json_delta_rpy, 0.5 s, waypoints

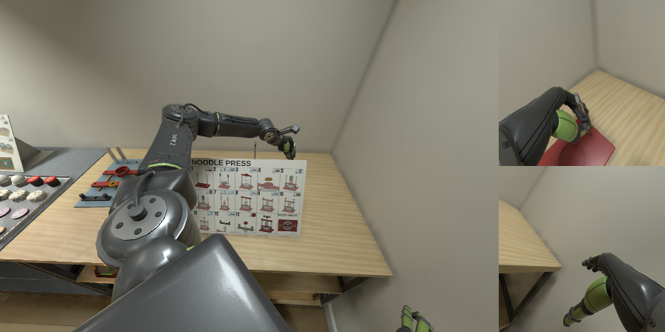R 368 -134 72, 58 0 -81, 81 -1 58, 96, tips 15 -12 123, 21 106 124, 4 106 125, -13 107 122, -28 104 102. L 592 408 157, 17 -38 -91, -91 -42 1, 12, tips 14 -35 124, 24 -62 126, 6 -61 125, -10 -43 56, -22 -42 51. Base. Head 51 43. Camera 75 67 644, 46 57 -68, 78 -63 0

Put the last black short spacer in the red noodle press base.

{"right": {"position": {"x": 0.1, "y": 0.0, "z": -0.1}, "thumb": {"thumb_x": 0.0, "thumb_y": 0.1, "thumb_z": 0.0}, "index": {"index_x": 0.0, "index_y": -0.1, "index_z": 0.0}, "ring": {"ring_x": 0.0, "ring_y": -0.1, "ring_z": 0.0}}, "left": {"position": {"x": -1.0, "y": -1.4, "z": -78.1}, "rotation": {"roll": -0.1, "pitch": 0.1, "yaw": 0.0}, "grip": 0.00, "thumb": {"thumb_x": 1.3, "thumb_y": -14.0, "thumb_z": -4.7}, "index": {"index_x": -1.8, "index_y": 10.4, "index_z": -3.5}, "middle": {"middle_x": -0.2, "middle_y": 6.8, "middle_z": -2.3}, "ring": {"ring_x": 0.2, "ring_y": 0.5, "ring_z": 0.2}, "little": {"little_x": 0.7, "little_y": 0.9, "little_z": 0.6}}, "head": {"pan": -0.2, "tilt": -0.1}}
